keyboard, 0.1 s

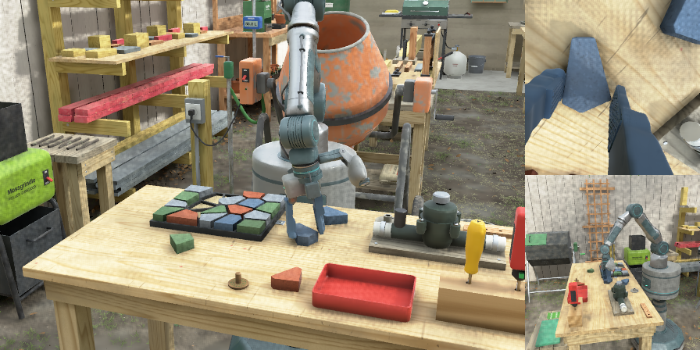R 130 592 1314, 19 98 3, 97 -20 13, 54. Base. Camera 625, 0 33 95, 100 1 0

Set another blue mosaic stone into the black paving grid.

> r4 x9
